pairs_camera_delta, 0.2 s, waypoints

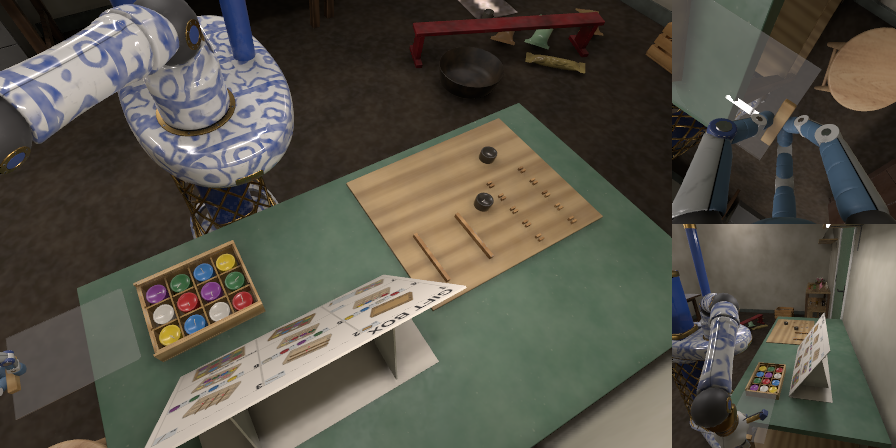R -539 249 631, 24 38 90, -85 53 0, 6, tips 0 -21 147, 5 4 145, -5 4 146. Base. Camera 1511, 0 -52 -85

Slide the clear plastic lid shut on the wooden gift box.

position x=-2 y=+11 z=+10 rotation rx=-0.5 ry=-0.1 rz=+0.1 grip=+19 thumb thumb_x=+0 thumb_y=+28 thumb_z=-16 index index_x=-28 index_y=-17 index_z=-26 middle middle_x=+28 middle_y=-18 middle_z=-27 | base forward=+0 left=+0 turn_left=+0.0
